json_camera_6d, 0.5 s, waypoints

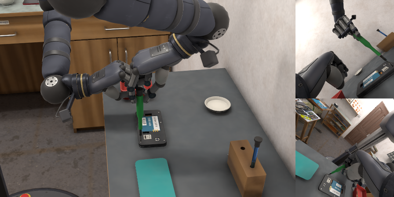R -10 -1 856, -18 78 61, -98 -7 -19, 0, tips 14 42 123, 17 66 126, 7 45 62, -10 43 56, -21 37 54. L -11 -19 979, 86 33 39, -50 67 55, 0, tips 21 -44 81, 17 -48 124, 6 -44 74, -10 -40 66, -23 -38 60. Base. Camera 1489, -1 -83 -56
{"right": {"position": [-0.010, -0.001, 0.856], "rotation": [0.103, 0.627, -0.773, -0.979, -0.074, -0.190], "gripper": 0.000, "thumb": [0.014, 0.042, 0.123], "index": [0.017, 0.066, 0.126], "middle": [0.007, 0.045, 0.062], "ring": [-0.010, 0.043, 0.056], "little": [-0.021, 0.037, 0.054]}, "left": {"position": [-0.011, -0.019, 0.979], "rotation": [0.083, 0.671, -0.737, -0.503, 0.666, 0.550], "gripper": 0.000, "thumb": [0.021, -0.044, 0.081], "index": [0.017, -0.048, 0.124], "middle": [0.006, -0.044, 0.074], "ring": [-0.010, -0.040, 0.066], "little": [-0.023, -0.038, 0.060]}, "base": [0.000, 0.000, 0.000]}

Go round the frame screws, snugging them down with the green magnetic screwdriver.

{"right": {"position": [-0.010, 0.005, 0.856], "rotation": [-0.007, 0.631, -0.776, -0.986, -0.135, -0.101], "gripper": 0.000, "thumb": [0.018, 0.059, 0.116], "index": [0.018, 0.049, 0.121], "middle": [0.007, 0.045, 0.062], "ring": [-0.011, 0.042, 0.056], "little": [-0.020, 0.037, 0.054]}, "left": {"position": [-0.010, -0.019, 0.979], "rotation": [0.083, 0.671, -0.737, -0.504, 0.666, 0.550], "gripper": 0.000, "thumb": [0.021, -0.044, 0.081], "index": [0.017, -0.048, 0.125], "middle": [0.006, -0.044, 0.075], "ring": [-0.010, -0.040, 0.066], "little": [-0.023, -0.038, 0.060]}, "base": [0.000, 0.000, 0.000]}
